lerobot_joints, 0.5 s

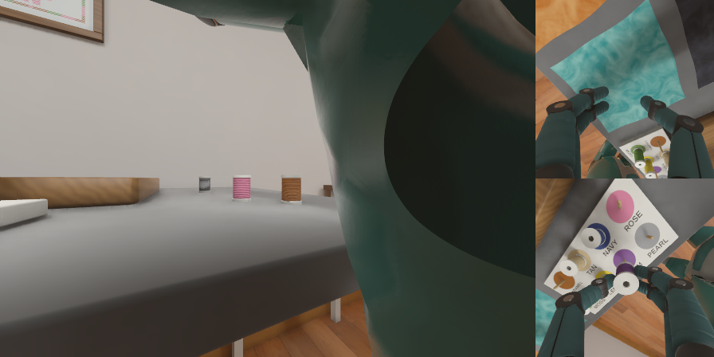R joints 155 28 -75 93 -60 93 71, 358 121 111, -1 0 -100, -87 -49 1, 23, tips 0 -20 145, 12 20 147, -12 20 146. L joints 129 92 -68 74 -81 113 -36, 549 456 121, 1 -1 -100, 63 -78 1, 43, tips 0 31 145, 12 -30 146, -12 -30 147. Torso joints 241. Base. Head -43 0. Camera 150 -61 38, 74 -68 0, -68 -74 0
{"right_j1.pos": 155.2, "right_j2.pos": 27.8, "right_j3.pos": -75.1, "right_j4.pos": 92.6, "right_j5.pos": -60.2, "right_j6.pos": 93.2, "right_j7.pos": 71.0, "right_grip.pos": 18, "right_thumb_x.pos": 0.0, "right_thumb_y.pos": -20.4, "right_thumb_z.pos": 145.4, "right_index_x.pos": 11.5, "right_index_y.pos": 20.2, "right_index_z.pos": 146.5, "right_middle_x.pos": -11.5, "right_middle_y.pos": 19.6, "right_middle_z.pos": 146.3, "left_j1.pos": 129.5, "left_j2.pos": 91.6, "left_j3.pos": -67.6, "left_j4.pos": 74.1, "left_j5.pos": -81.2, "left_j6.pos": 112.7, "left_j7.pos": -35.9, "left_grip.pos": 34, "left_thumb_x.pos": 0.0, "left_thumb_y.pos": 30.6, "left_thumb_z.pos": 145.3, "left_index_x.pos": 11.5, "left_index_y.pos": -29.9, "left_index_z.pos": 146.5, "left_middle_x.pos": -11.5, "left_middle_y.pos": -29.8, "left_middle_z.pos": 146.7, "t1.pos": 240.8, "forward.pos": 0.0, "left.pos": 0.0, "turn_left.pos": 0.0, "pan.pos": -42.6, "tilt.pos": 0.0}

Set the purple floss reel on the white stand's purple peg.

{"right_j1.pos": 154.2, "right_j2.pos": 27.6, "right_j3.pos": -75.7, "right_j4.pos": 93.5, "right_j5.pos": -61.2, "right_j6.pos": 92.1, "right_j7.pos": 71.4, "right_grip.pos": 7, "right_thumb_x.pos": 0.0, "right_thumb_y.pos": -11.9, "right_thumb_z.pos": 142.7, "right_index_x.pos": 11.5, "right_index_y.pos": 13.2, "right_index_z.pos": 144.5, "right_middle_x.pos": -11.5, "right_middle_y.pos": 14.0, "right_middle_z.pos": 144.5, "left_j1.pos": 129.5, "left_j2.pos": 91.6, "left_j3.pos": -67.6, "left_j4.pos": 74.1, "left_j5.pos": -81.2, "left_j6.pos": 112.8, "left_j7.pos": -35.9, "left_grip.pos": 35, "left_thumb_x.pos": 0.0, "left_thumb_y.pos": 30.5, "left_thumb_z.pos": 145.3, "left_index_x.pos": 11.5, "left_index_y.pos": -30.0, "left_index_z.pos": 146.4, "left_middle_x.pos": -11.5, "left_middle_y.pos": -29.9, "left_middle_z.pos": 146.6, "t1.pos": 240.8, "forward.pos": 0.0, "left.pos": 0.0, "turn_left.pos": 0.0, "pan.pos": -42.6, "tilt.pos": 0.0}
